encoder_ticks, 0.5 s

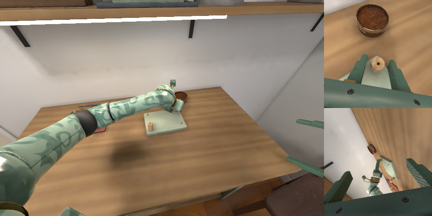R joints 51 91 -52 124 126 -25 -109, 491 -288 180, 60 65 -46, -50 -14 -85, 110. L joints 68 27 -64 90 54 -80 -112, 663 111 56, 65 -14 -75, -23 -97 -1, 42. Torso joints 257. Base. Head 19 43. Camera 179 27 496, 69 24 -68, 32 -95 0
2625,3086,1458,3455,3487,1767,811,110,2819,2353,1317,3074,2662,1140,769,42,257,0,0,2048,2264,2538

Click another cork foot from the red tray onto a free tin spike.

2625,3086,1458,3455,3486,1767,812,110,2842,2451,1357,3215,2757,992,893,42,257,0,0,2048,2263,2538
